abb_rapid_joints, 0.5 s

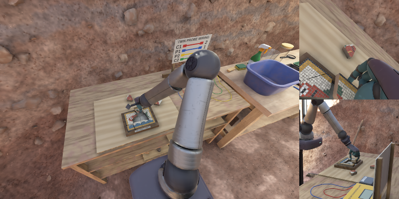R joints 33 43 38 117 54 -19 -74, 540 18 83, 0 0 -100, 100 9 0, 26, tips 15 18 124, 14 73 125, 7 45 63, -10 42 56, -22 42 51. Torso joints 741. Base. Camera 16 127 784, 62 -23 -75, -34 -94 0
MoveAbsJ [33.4,43.0,38.5,116.8,53.7,-18.5,-73.9], vmax, fine, tool0;
g_MoveTo 26.2;
Set_thumb [15.1,18.0,124.3];
Set_index [14.5,73.2,125.1];
Set_middle [6.6,45.1,62.9];
Set_ring [-10.3,41.9,56.3];
Set_little [-22.0,41.8,51.2];
Set_torso [740.9];
Set_base [0.0,0.0,0.0];

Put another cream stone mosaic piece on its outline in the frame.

MoveAbsJ [33.6,45.6,38.7,116.5,50.9,-20.2,-73.2], vmax, fine, tool0;
g_MoveTo 10.7;
Set_thumb [16.0,37.7,120.4];
Set_index [17.2,53.6,120.4];
Set_middle [6.7,45.2,62.9];
Set_ring [-10.5,42.2,56.2];
Set_little [-21.5,41.9,51.5];
